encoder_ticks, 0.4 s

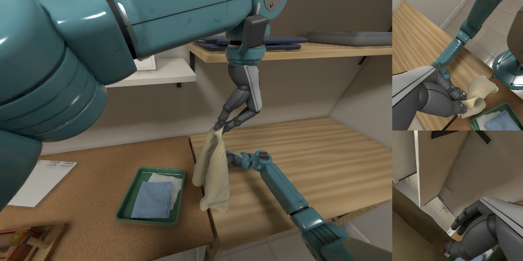R joints 22 25 -8 86 119 -74 -2, 448 -128 194, -44 90 0, 89 44 15, 25, tips 15 27 125, 21 67 125, 4 67 125. L joints 129 -23 -88 47 119 -100 -22, 389 -125 410, 5 57 -82, 8 81 58, 0, tips 14 -43 125, 21 -51 126, 4 -49 125. Torso joints 284. Base. Head -12 38. Camera 162 -18 592, 77 -16 -62, -21 -98 0
2296,2327,1955,3023,3405,1211,2027,25,15,27,125,21,67,125,4,67,125,3519,1792,1048,2588,3401,912,1801,0,14,-43,125,21,-51,126,4,-49,125,284,0,0,2048,1912,2481

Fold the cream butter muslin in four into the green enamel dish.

2280,2317,1940,3064,3377,1254,2055,25,16,27,125,21,66,125,4,67,125,3519,1792,1049,2587,3401,911,1800,0,19,-76,109,19,-28,115,5,-40,119,284,0,0,2048,1910,2481
